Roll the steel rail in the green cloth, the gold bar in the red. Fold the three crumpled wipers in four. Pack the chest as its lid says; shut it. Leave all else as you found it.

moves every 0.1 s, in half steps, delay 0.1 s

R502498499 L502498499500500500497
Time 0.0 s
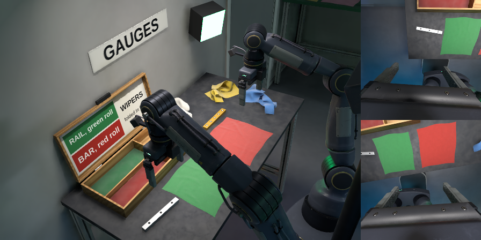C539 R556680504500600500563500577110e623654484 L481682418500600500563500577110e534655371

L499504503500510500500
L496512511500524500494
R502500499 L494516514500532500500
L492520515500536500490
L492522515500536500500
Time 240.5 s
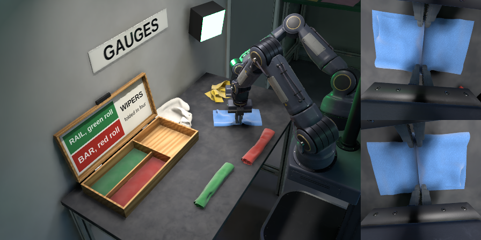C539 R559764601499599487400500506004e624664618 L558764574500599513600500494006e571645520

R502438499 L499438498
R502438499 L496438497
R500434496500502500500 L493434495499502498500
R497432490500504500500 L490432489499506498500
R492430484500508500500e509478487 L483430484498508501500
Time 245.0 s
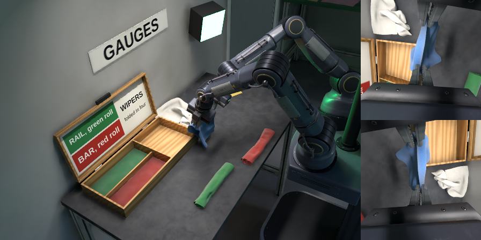C539 R521734556464593510425464556004e608648577 L505734535478592531578536449006e563634472

R513498504515502521500 L513498503515498521500
R514500502513502518500 L513500500514498520500
R519512497513502518500 L518512496512498519500
R527526491513502518500 L525524492511500517500
R535538485510500515500 L532536484509500513500
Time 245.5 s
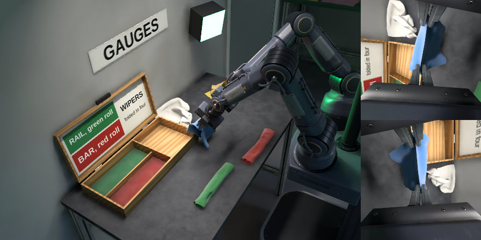C539 R524736556448582523434444551004e613641569 L509736535461582542570556456006e569630471

R539542480507500510500 L538542479507498510500
R540542478505502506500 L542542477505498506500
R543540474503502505500 L543540474503500505500e488508521
R542536472502500504500 L540536473502500504500e485510514
R542534472 L540536473
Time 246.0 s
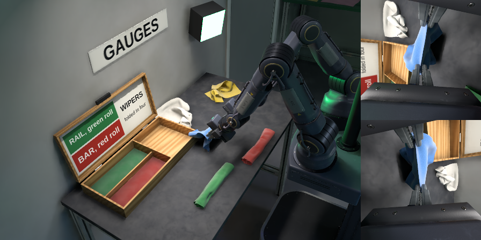C539 R534747550442577527439437548004e613640552 L519747528455576546566564459006e568631478

R539534476501502502500 L538534474501500502500
R539534476 L537534475
R538534477 L537534475
R536536478 L538536477
R534534479 L534534479
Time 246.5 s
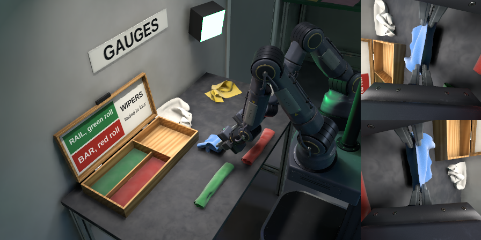C539 R544757543441576528440436548004e612642542 L529757521454576547565564460006e563635483

R534532479 L532534479
R529528481 L529528481
R522522487 L523522484
R514514493 L513512491
hold
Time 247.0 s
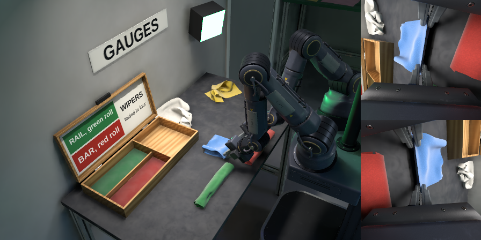C539 R551765538441576528440436548004e609647537 L536765516454576546565564460006e554642488

L503500501
R503498501
R503498501500500500510 L503498501500500500508
R503496501
R503496501500500500520 L502496499500500500518
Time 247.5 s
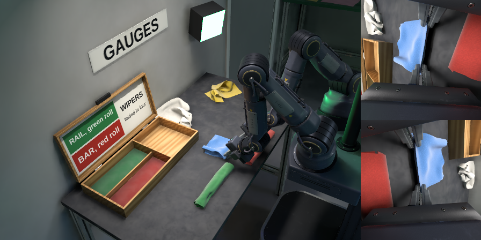C539 R551765538441576527440436548004e609647536 L536765517454576547565564460006e553643489

R504496500 L502496499
R505494497 L504494498
R511492495 L511492495
R515490490 L518490491
R521488487 L521488487
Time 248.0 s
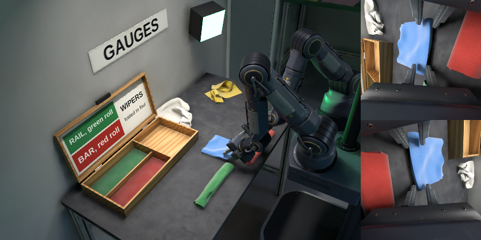C539 R552764537441576527440436548024e610646536 L537764515454576547565564460024e554642488

R524484486 L524484486
R526476485 L524476486
R521466485500500500510 L522466487500500500510
R517458489 L517458489
R511456495 L511456495
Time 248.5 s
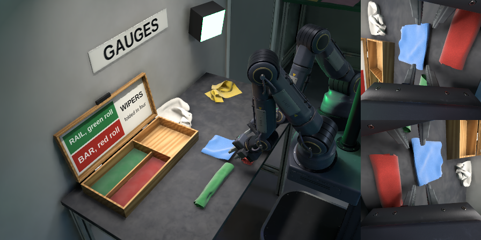C539 R558757533441576527440436548024e616641536 L543758512454576547565564460024e559637482

R504472500 L506472499
L503488501
hold
hold
hold
hold
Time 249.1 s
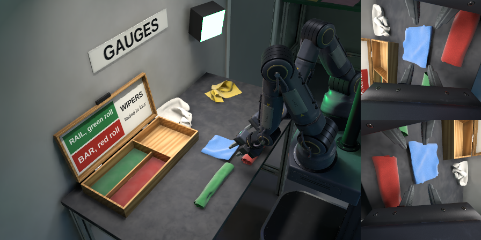C539 R558753533441576528440436548034e620637538 L543753511454576547565564460034e568631475

hold
hold
L504498503
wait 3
R497492508496506500500 L499496498496498500500
R492486515488512499500 L496492500495496498500
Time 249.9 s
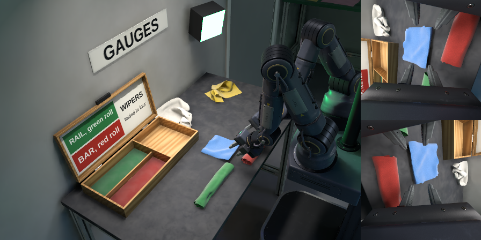C539 R558753533441576528440436548034e620637538 L543753512454576547565564460034e568631476

R487482520484516499500 L492488502494496496500
R486484521483518497500 L491486500491496496503
R485482523481522498500 L492486497491496496500
R484480526481522498497 L490484498491496496504
R481480525480524496500 L490484498491494496500
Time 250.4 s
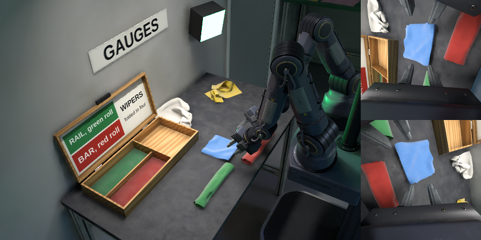C539 R555749537446580526446444563034e620635547 L541751511455580541568560458034e575627473

R481482525480526496500 L491484500491494496505
R479484526481526498500 L491486500492496493500
R479486526481526498500 L489486501492496493500
R479488524481526498500 L489486501492494493500
R479490524482526500500 L491486500495494494500
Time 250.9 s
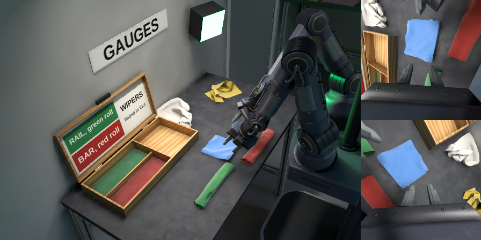C539 R549744545454586522464459584031e620635558 L538747511458585531574552457039e583624473

R480492523482526500500 L491488500495496494500
R479494520482526500497 L490488498496496493503
R478498518483526502500 L491488500496496493500
R478500518483528502500 L493488499496494493500
R478498518485526501500 L494490501496496493500
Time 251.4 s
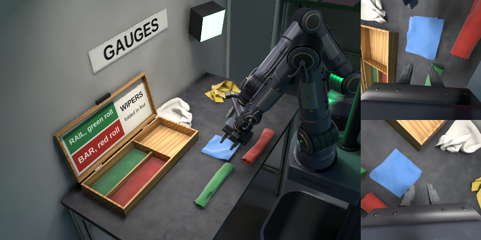C539 R542743550460590518486475596031e617637566 L535744511463589526579545458040e588622475

R478498518485526501500 L494488501497496495500
R477498516485528501500 L493488499497496495500
R476498514484528504500 L493490499496494493500
R476498514484530504500 L493490499496494493500
R477498516485528501500 L494490501499496494503
